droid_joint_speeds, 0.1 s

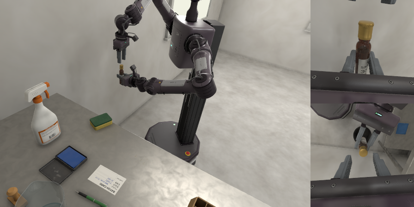R joints 140 -11 -128 79 -49 56 -143, 485 84 204, 0 0 -100, 54 84 0, 46. L joints 58 73 -91 120 7 13 -117, 489 80 96, 48 -86 -18, -87 -49 0, 26. Torso joints 725. Camera 600 1170 699, -25 -77 -59, -97 24 10

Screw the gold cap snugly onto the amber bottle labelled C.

[-0.13, 0.01, -0.01, 0.06, 0.05, -0.17, 0.06, 0.65, 0.00, 0.00, 0.00, 0.00, 0.00, 0.00, 0.00, 1.00, 0.000]
